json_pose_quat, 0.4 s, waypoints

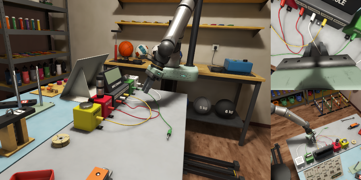R 604 -58 81, 19 -34 -92, -87 -50 0, 28. Base. Camera 1398 118 347, -91 -26 -32, -29 95 5
{"arm": {"position": [0.604, -0.058, 0.081], "rotation": [0.102, 0.848, -0.491, 0.173], "gripper": 0.028}, "base": [0.000, 0.000, 0.000]}

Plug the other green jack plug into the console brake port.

{"arm": {"position": [0.702, 0.009, 0.075], "rotation": [0.058, 0.932, -0.301, 0.196]}}
